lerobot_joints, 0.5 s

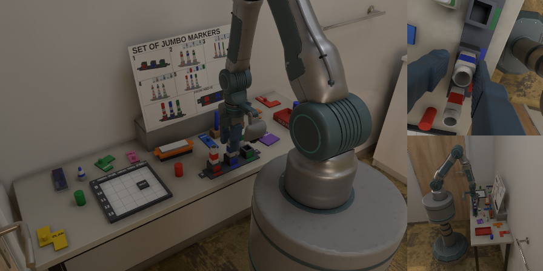R joints 17 34 134 -1 12 -95, 387 -109 81, -1 0 -100, -98 20 1, 35. Torso joints 251. Base. Camera -233 610 784, 60 -56 -57, -70 -72 -2
{"j1.pos": 16.9, "j2.pos": 34.2, "j3.pos": 134.5, "j4.pos": -0.6, "j5.pos": 11.7, "j6.pos": -94.8, "grip.pos": 39, "t1.pos": 251.0, "forward.pos": 0.0, "left.pos": 0.0, "turn_left.pos": 0.0}

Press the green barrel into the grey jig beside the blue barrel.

{"j1.pos": 23.4, "j2.pos": 26.8, "j3.pos": 129.2, "j4.pos": -0.2, "j5.pos": 24.1, "j6.pos": -104.0, "grip.pos": 45, "t1.pos": 251.0, "forward.pos": 0.0, "left.pos": -0.1, "turn_left.pos": 0.0}
